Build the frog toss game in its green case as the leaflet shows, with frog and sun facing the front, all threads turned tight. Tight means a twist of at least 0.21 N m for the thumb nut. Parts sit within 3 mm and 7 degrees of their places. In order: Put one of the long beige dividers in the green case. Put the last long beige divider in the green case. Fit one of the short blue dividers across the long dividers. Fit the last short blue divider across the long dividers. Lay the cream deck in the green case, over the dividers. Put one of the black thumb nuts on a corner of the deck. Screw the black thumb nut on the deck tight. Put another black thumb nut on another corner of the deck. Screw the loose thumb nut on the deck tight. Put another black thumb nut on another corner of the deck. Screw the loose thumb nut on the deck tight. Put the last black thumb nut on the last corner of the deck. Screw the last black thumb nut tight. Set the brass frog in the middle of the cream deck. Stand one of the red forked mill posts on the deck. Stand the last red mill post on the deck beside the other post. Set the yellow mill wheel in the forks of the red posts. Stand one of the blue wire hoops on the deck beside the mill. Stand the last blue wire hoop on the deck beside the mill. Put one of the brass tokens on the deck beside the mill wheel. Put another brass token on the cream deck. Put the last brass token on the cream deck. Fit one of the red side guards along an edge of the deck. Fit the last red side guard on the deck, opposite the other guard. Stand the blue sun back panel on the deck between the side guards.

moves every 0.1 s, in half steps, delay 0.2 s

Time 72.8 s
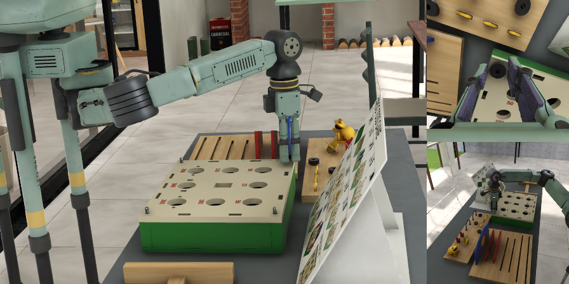C516 R533624640500600500514500401034e452580603

R500500500500388500500
R500502500500388500500e498494501
R500500500499388498500
R499498498499390498500
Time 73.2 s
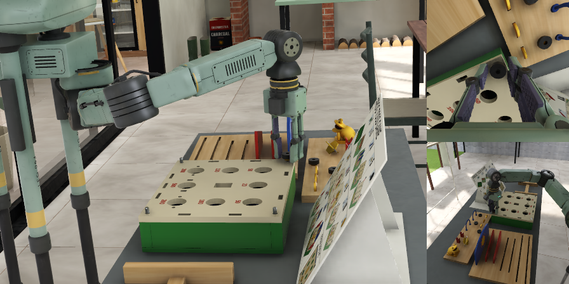C516 R533624640500600500587500450034e452580603

R500502500500388500500
R502500499498388501500e499488503
R500500500498388501500
R500498500500392500500e500500500
